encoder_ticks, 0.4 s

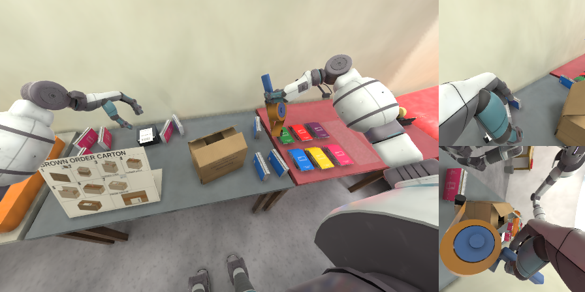R joints 32 57 -6 93 115 -78 -134, 670 -416 363, 75 42 -52, -51 86 -5, 16, tips 22 39 153, 30 76 154, 6 74 154. L joints 49 50 -30 103 77 -66 18, 693 219 339, -11 -43 -90, -93 36 -6, 70, tips 22 -13 153, 30 -103 154, 6 -103 155. Torso joints 555. Base. Head -14 52. Camera 118 -19 769, 60 -15 -78, -25 -97 0
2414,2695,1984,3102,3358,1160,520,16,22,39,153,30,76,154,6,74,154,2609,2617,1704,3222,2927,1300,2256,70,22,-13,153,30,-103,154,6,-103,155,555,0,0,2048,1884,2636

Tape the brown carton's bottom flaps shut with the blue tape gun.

2418,2696,1980,3102,3355,1159,524,1,19,68,142,30,58,147,7,63,150,2608,2616,1704,3221,2926,1302,2256,70,22,-13,153,29,-103,154,6,-103,155,556,-17,58,1913,1883,2636
